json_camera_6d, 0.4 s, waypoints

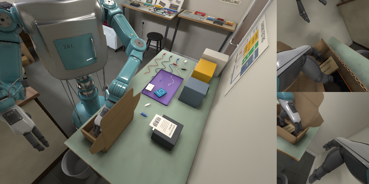R -373 157 485, -7 66 75, 74 54 -41, 96, tips 15 -12 123, 21 106 124, 4 106 125. L -168 173 647, -7 66 75, 54 -60 59, 64, tips 15 -7 124, 21 -88 126, 4 -84 126. Base. Camera 644, 7 -66 -74
{"right": {"position": [-0.373, 0.157, 0.485], "rotation": [0.673, -0.519, 0.528, 0.736, 0.540, -0.408], "gripper": 0.096, "thumb": [0.015, -0.012, 0.123], "index": [0.021, 0.106, 0.124], "middle": [0.004, 0.106, 0.125]}, "left": {"position": [-0.168, 0.173, 0.647], "rotation": [-0.839, -0.446, 0.312, 0.539, -0.603, 0.589], "gripper": 0.064, "thumb": [0.015, -0.007, 0.124], "index": [0.021, -0.088, 0.126], "middle": [0.004, -0.084, 0.126]}, "base": [0.000, 0.000, 0.000]}

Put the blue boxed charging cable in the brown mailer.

{"right": {"position": [-0.373, 0.157, 0.485], "rotation": [0.673, -0.518, 0.528, 0.736, 0.540, -0.408], "gripper": 0.096, "thumb": [0.015, -0.012, 0.123], "index": [0.021, 0.106, 0.124], "middle": [0.004, 0.106, 0.125]}, "left": {"position": [-0.141, 0.086, 0.618], "rotation": [-0.835, -0.448, 0.320, 0.545, -0.598, 0.588], "gripper": 0.084, "thumb": [0.015, 0.003, 0.125], "index": [0.021, -0.097, 0.126], "middle": [0.004, -0.095, 0.126]}, "base": [0.000, 0.000, 0.000]}
